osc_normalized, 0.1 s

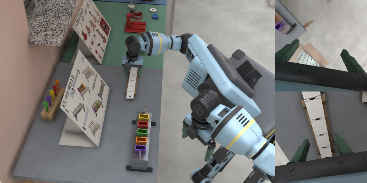R 214 -670 65, 0 1 -100, 79 -61 0, 63. L 426 71 364, 0 0 -100, 0 100 0, 110. Base. Camera 1026 578 1316, -41 -61 -68, -84 55 2

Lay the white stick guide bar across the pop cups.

[-0.001, -0.003, -0.062, 0.000, 0.000, 0.000, -0.02, 0.000, 0.000, 0.000, 0.000, 0.000, 0.000, -1.00, 0.000, 0.000, 0.000]
